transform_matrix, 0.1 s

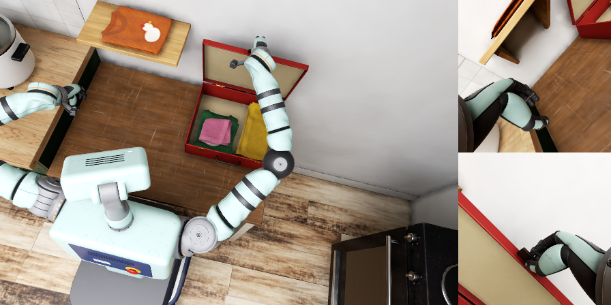R 713 -243 1224, 38 1 -93, 93 2 38, 2, tips 14 34 103, 18 48 105, 3 49 105. L 439 323 1043, 0 0 -100, -100 0 0, 32, tips 13 -17 104, 18 -62 105, 3 -61 105. Base. Camera -31 -221 2036, 40 -2 -92, 23 -96 12
right matrix: -0.025 0.927 0.375 0.713 1.000 0.025 0.005 -0.243 -0.005 0.375 -0.927 1.224; gripper: 0.002; thumb: 0.014 0.034 0.103; index: 0.018 0.048 0.105; middle: 0.003 0.049 0.105
left matrix: 0.004 -1.000 0.001 0.439 -1.000 -0.004 0.002 0.323 -0.002 -0.001 -1.000 1.043; gripper: 0.032; thumb: 0.013 -0.017 0.104; index: 0.018 -0.062 0.105; middle: 0.003 -0.061 0.105
base: 0.000 0.000 0.000

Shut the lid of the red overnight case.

right matrix: -0.024 0.922 0.386 0.707 1.000 0.024 0.004 -0.244 -0.005 0.386 -0.922 1.223; gripper: 0.000; thumb: 0.014 0.040 0.101; index: 0.018 0.043 0.103; middle: 0.003 0.047 0.104
left matrix: 0.004 -1.000 0.000 0.439 -1.000 -0.004 0.002 0.323 -0.002 0.000 -1.000 1.043; thumb: 0.013 -0.017 0.105
